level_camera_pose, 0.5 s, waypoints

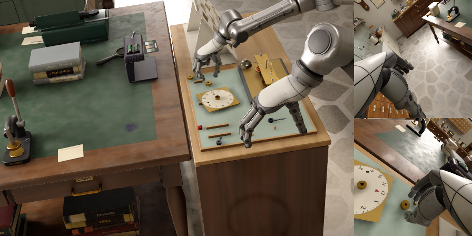R -17 1118 1730, 0 100 0, -100 0 -9, 34, tips 14 26 134, 25 75 135, 7 76 136, -11 44 71. L 119 737 891, 0 100 0, 100 0 10, 104, tips 9 10 133, 25 -112 135, 6 -113 135, -11 -113 131. Base. Camera 1172, -8 60 79, 99 13 0
R496780682500600500400500491034t500500500i500500500m500500500r500500500 L530684473500600500600500510104t500500500i500500500m500500500r500500500 B500500500

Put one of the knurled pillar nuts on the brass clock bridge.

R495786681499600500400499491034t500501499i501501500m501500500r500500499
